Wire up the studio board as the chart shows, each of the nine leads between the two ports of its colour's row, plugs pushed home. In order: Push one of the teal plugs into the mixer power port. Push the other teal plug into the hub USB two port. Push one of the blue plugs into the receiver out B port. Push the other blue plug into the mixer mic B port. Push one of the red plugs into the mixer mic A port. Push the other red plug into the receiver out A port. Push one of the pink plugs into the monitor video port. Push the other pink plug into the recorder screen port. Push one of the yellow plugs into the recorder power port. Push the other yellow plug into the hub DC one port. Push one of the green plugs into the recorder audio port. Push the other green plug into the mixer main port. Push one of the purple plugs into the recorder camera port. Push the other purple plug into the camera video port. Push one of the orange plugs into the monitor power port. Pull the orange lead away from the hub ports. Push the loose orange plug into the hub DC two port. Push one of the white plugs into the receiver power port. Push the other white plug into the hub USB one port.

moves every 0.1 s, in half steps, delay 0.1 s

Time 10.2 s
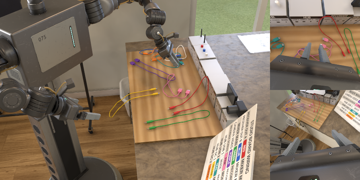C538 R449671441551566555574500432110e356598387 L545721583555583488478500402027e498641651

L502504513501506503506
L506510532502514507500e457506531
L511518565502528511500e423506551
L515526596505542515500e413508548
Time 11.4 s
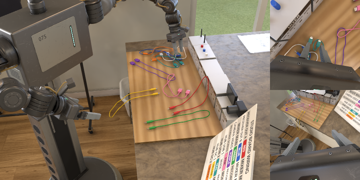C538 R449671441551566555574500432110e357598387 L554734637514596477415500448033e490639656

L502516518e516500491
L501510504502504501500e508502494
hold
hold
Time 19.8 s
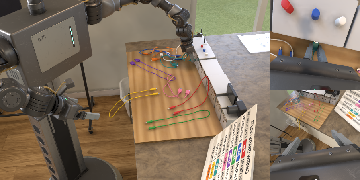C538 R448671441551566555574500432110e357598387 L575745627529596502508500400017e508641642

L525500502
L527500503
L524500504
L528500504
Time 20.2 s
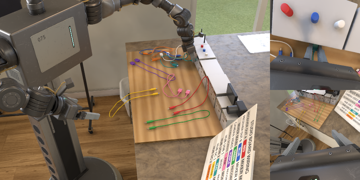C538 R448671441551566555574500433110e357598387 L576745627528596502508500400017e509641641

L504504501501500498500
L504502501
L504502501499500496500
hold
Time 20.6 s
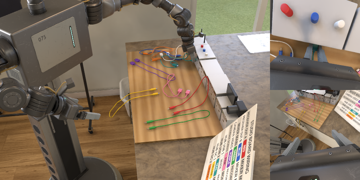C538 R449671441551566555574500432110e357598387 L576745627529596502508500400017e509641642

hold
hold
L501500498501498496500
L496500499
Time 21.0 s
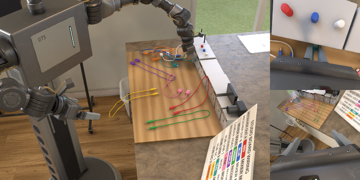C538 R449671441551566555574500432110e357598387 L576745627530595503508500400017e508641642

L496500501
hold
hold
L496498501500500500510
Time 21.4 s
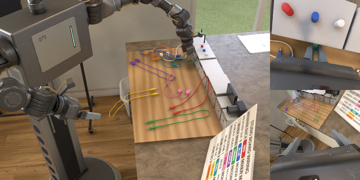C538 R449671441551566555574500432110e357598387 L576745627531595503509500400017e508641642

L496498501500500500508
hold
L498500499
L498494499
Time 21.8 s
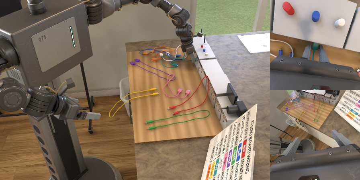C538 R449671441551566555574500432110e357598387 L575745627531595503509500400025e507641643

L498484499
L492466497
L484448497
L466446501500510500508
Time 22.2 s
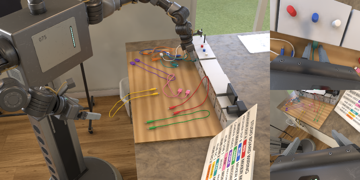C538 R449671441551566555574500432110e357598387 L573738627531595503509500400025e504639646

L445458506501524503500
L425478514501544504500
L408494521500568506500e420494552
L399504528501582509500e424492547
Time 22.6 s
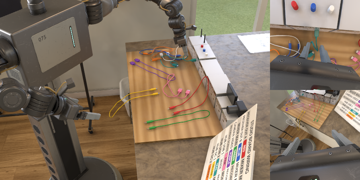C538 R449671441551566555574500433110e357598387 L559733629528596495479501402033e490637656

L403510527502582507500e432488537
L424514522502566505500e456488523
L451518512501544504500
L475516504501522503500
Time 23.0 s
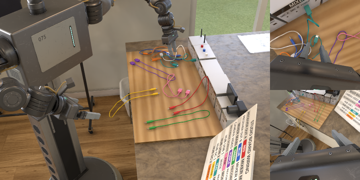C538 R448670441551566555574500432110e357598387 L543735633520597485437500422033e480635662

L490514503501508503500
L497508501
hold
hold
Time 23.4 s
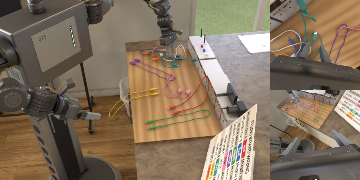C538 R449671441551566555574500432110e357598387 L542737634518597485434500425033e481635661

hold
hold
L509506493498498499494
L517514489
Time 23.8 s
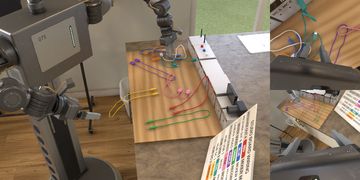C538 R449671441551566555574500432110e357598387 L543737633518597484435500424033e481635661

L519528488500496500500
L516538491
L512550491
L506554496
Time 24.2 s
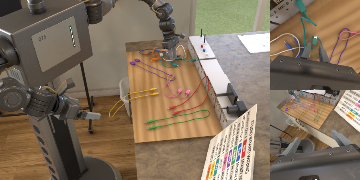C538 R449671441551566555574500432110e357598387 L546745631518597484436500423027e488637658

L500550500501498498500
L499538502
L499524502
L498514499
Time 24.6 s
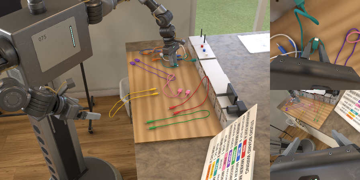C538 R449671441551566555574500432110e357598387 L546753631519597485437500423027e493639654

hold
hold
hold
L498504499497500501494
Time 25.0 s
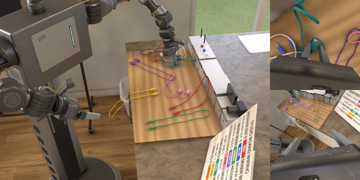C538 R449671441551566555574500432110e357598387 L546754631520597485437501423028e494639654

hold
hold
L499504497499502502500
L497504497499502502494
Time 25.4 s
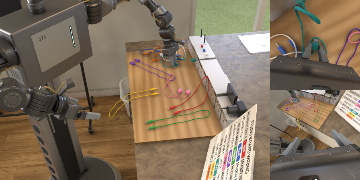C538 R449671441551566555574500432110e357598387 L547754632520597485437501423023e493639654

hold
hold
hold
L496504494499500504494
hold
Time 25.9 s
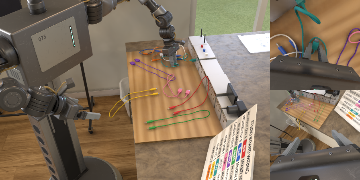C538 R449671441551566555574500432110e357598387 L547754632520597485436501423021e494639654

hold
hold
L496490494
L495474496497500501500
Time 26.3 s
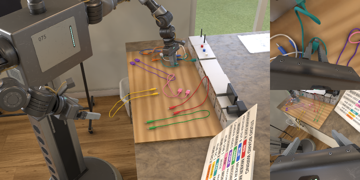C538 R449671441551566555574500432110e357598387 L547754632520597486437501423021e493639654

L494450500498490499500
L486434504500476500500
L471438509500452500500
L459460515500430500500
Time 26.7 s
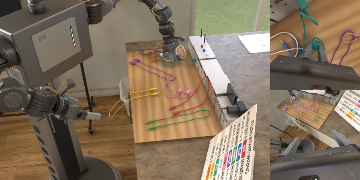C538 R449671441551566555574500432110e357598387 L545743631521597487446500416020e484636660

R500500500 L452496515500418500500
L456528512500422500500
L469550508500444500500
L483560505500466500500
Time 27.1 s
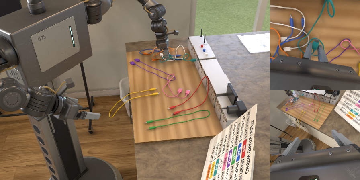C538 R448671441551566555574500432110e357598387 L535744634525597500497500400020e480636661

L492550504500484500500
L497532503
L497514501
L498504499
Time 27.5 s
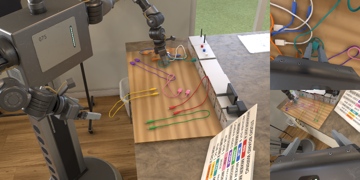C538 R449671441551566555574500432110e357598387 L534753635525597502508500400020e485637659

hold
hold
hold
L500500500500500500511
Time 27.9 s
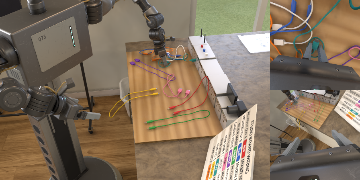C538 R449671441551566555574500432110e357598387 L534753635525597502508500400020e485637659

hold
hold
hold
hold
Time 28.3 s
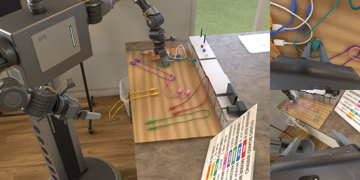C538 R449671441551566555574500432110e357598387 L534753635525597502508500400031e485637659

hold
L500498500
L498492499
L496484499
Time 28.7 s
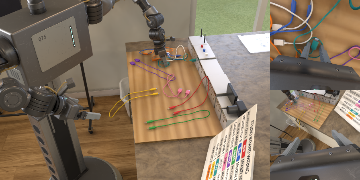C538 R449671441551566555574500432110e357598387 L534753635525597502508500400031e485637659

L492472499
L489462500
L489456500
L492448499
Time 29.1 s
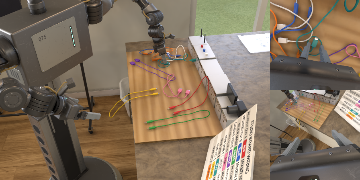C538 R449671441551566555574500432110e357598387 L532747635525597502508500400031e479635662

L496442499
L498446499
L498460499
L500476500
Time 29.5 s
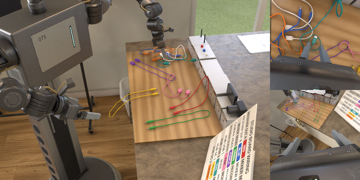C538 R449671441551566555574500432110e357598387 L531736635525597502508500400031e474631664

hold
hold
hold
L496500501499504502503
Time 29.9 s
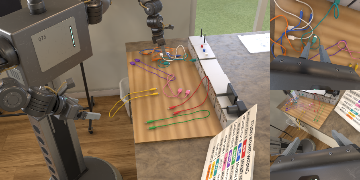C538 R449671441551566555574500432110e357598387 L531734635525597502508500400031e474631664

L491502501499510502500
L486506504500516500500
L483510507500520500500e478502507
L485512505499516502500
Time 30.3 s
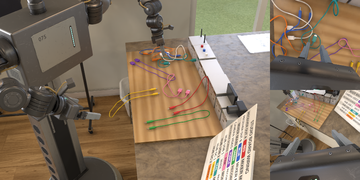C538 R449671441551566555574500432110e357598387 L529734635524597500500500400034e471631665

L492514504499510502500
L497512501
L500508500
L500504500
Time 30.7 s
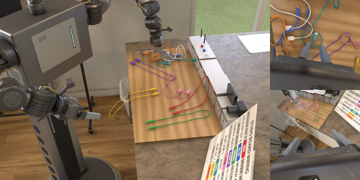C538 R449671441551566555574500432110e356599387 L528737636523597498493500400034e471631665

hold
hold
hold
hold
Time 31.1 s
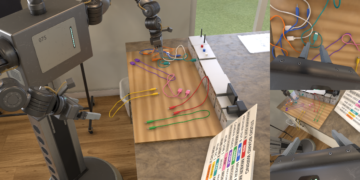C538 R449671441551566555574500432110e356599387 L528737636523597498493500400034e471632665

L513506498500500500494
L524514498
L529526497500500500496
L526538499
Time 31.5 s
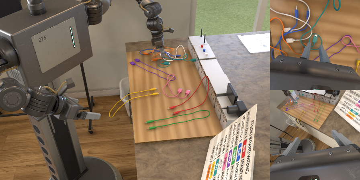C538 R449671441551566555574500432110e356599387 L532740636523597498493500400027e476633663

L518548498
L509554499
L503550499
L500540500
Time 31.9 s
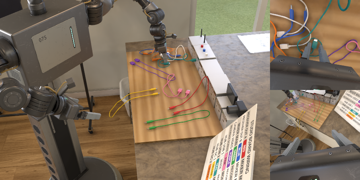C538 R449671441551566555574500432110e356599387 L534751635523597498493500400027e484636660

L497524501
L497514501500500500494
hold
hold
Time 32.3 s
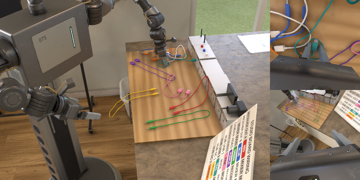C538 R449671441551566555574500432110e356599387 L534754636523597498493500400022e486637658

L500500500500500500494
hold
L500500500500500500494
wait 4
L500498500
L500488500
